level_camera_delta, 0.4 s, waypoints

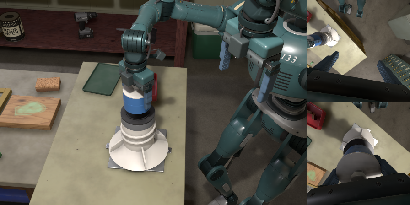R -42 751 825, 1 100 -1, 69 -1 -73, 87. L 194 470 576, 0 100 0, 52 0 -86, 110. Base. Camera 1002, 1 68 73, 100 -1 0

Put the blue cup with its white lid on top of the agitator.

R499530500500500500490 L500500500 B500500500
